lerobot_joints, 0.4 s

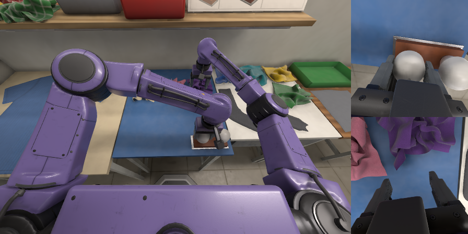R joints 81 17 111 56 -64 -125 81, 639 -133 89, 1 0 -100, -2 -100 0, 75. L joints 115 -5 73 99 -43 -82 117, 332 -123 77, 0 0 -100, -2 -100 0, 59. Torso joints 623. Base. Head 0 57. Camera 120 0 565, 54 0 -84, 0 -100 0
{"right_j1.pos": 81.1, "right_j2.pos": 17.1, "right_j3.pos": 111.4, "right_j4.pos": 56.3, "right_j5.pos": -64.2, "right_j6.pos": -124.8, "right_j7.pos": 80.8, "right_grip.pos": 80, "left_j1.pos": 115.5, "left_j2.pos": -4.8, "left_j3.pos": 73.2, "left_j4.pos": 98.6, "left_j5.pos": -42.6, "left_j6.pos": -82.2, "left_j7.pos": 117.4, "left_grip.pos": 62, "t1.pos": 622.9, "forward.pos": 0.0, "left.pos": 0.0, "turn_left.pos": 0.0, "pan.pos": 0.0, "tilt.pos": 57.4}

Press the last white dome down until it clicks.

{"right_j1.pos": 81.1, "right_j2.pos": 17.1, "right_j3.pos": 111.4, "right_j4.pos": 56.4, "right_j5.pos": -64.2, "right_j6.pos": -124.8, "right_j7.pos": 80.8, "right_grip.pos": 80, "left_j1.pos": 116.2, "left_j2.pos": -4.5, "left_j3.pos": 73.6, "left_j4.pos": 98.6, "left_j5.pos": -41.7, "left_j6.pos": -82.7, "left_j7.pos": 117.3, "left_grip.pos": 58, "t1.pos": 622.9, "forward.pos": 0.0, "left.pos": 0.0, "turn_left.pos": 0.0, "pan.pos": 0.1, "tilt.pos": 57.4}
